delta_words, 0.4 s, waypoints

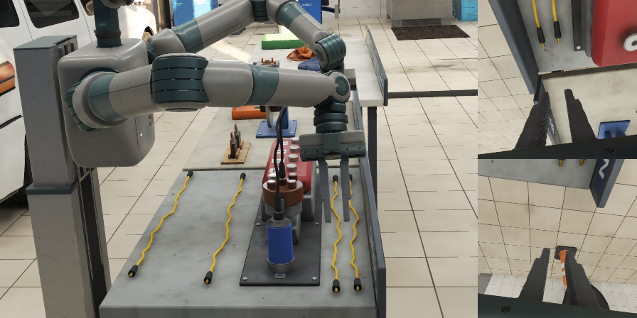R 159 550 1338, -2 86 -50, 99 -6 -13, 25. L 263 561 2163, 11 87 49, -99 5 13, 25. Base. Camera 766, -2 30 95, 100 6 0

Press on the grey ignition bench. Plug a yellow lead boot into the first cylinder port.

R right 25 down 55 away 77 tipaway 0 L right 10 down 60 near 13 tipaway 0 B500500500
